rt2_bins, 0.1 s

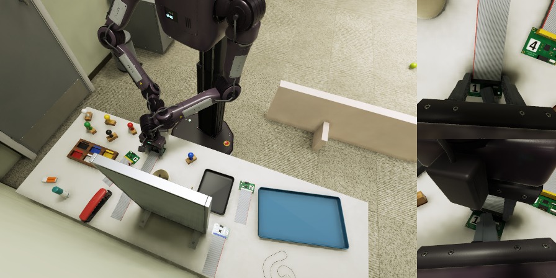R 424 41 798, 66 53 -53, 62 -78 1, 0. L 447 51 801, 11 3 -99, 25 -97 0, 55. Base. Camera 691 519 1741, -42 -28 -87, -58 81 2

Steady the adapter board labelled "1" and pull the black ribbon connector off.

0 128 128 128 128 128 128 255 129 127 130 128 128 128 162 128 128 128
